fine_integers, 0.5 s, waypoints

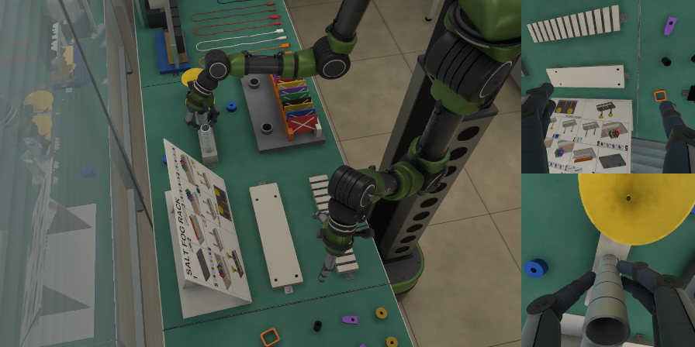R 568 -249 90, 0 0 -100, -95 -31 0, 24, tips 0 -22 145, 12 19 147, -12 19 147. L 366 339 263, 11 -26 -96, 24 94 -23, 126, tips 0 75 145, 12 -74 147, -12 -74 147. Base. Camera 622 785 1299, -13 -55 -83, -97 24 0
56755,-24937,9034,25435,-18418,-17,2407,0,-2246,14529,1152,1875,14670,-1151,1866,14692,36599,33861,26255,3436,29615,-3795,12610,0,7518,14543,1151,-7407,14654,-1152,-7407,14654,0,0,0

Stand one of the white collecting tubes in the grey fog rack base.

56736,-24923,11886,25481,-18410,-18,528,0,-28,13561,1152,234,13969,-1151,82,13972,36562,33946,26240,3361,29561,-3787,12610,0,7519,14542,1151,-7410,14652,-1151,-7410,14652,-62,42,0
